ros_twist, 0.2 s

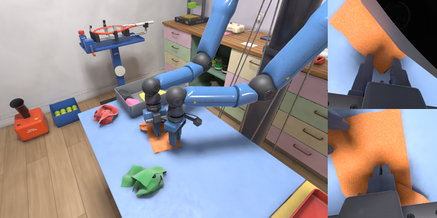R 568 -101 18, 7 25 -97, 96 -28 0, 2. L 534 -15 29, 1 0 -100, -92 -40 -1, 30. Base. Camera 850 402 607, -42 -66 -62, -83 56 -3

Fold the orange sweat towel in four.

right_twist: {linear: {x: 0.000, y: 0.000, z: 0.000}, angular: {x: 0.00, y: 0.00, z: 0.00}}
right_gripper: {position: 0.004}
left_twist: {linear: {x: 0.003, y: 0.000, z: -0.009}, angular: {x: -0.01, y: 0.02, z: -0.12}}
left_gripper: {position: 0.030}
cmd_vel: {linear: {x: 0.000, y: 0.000}, angular: {z: 0.00}}
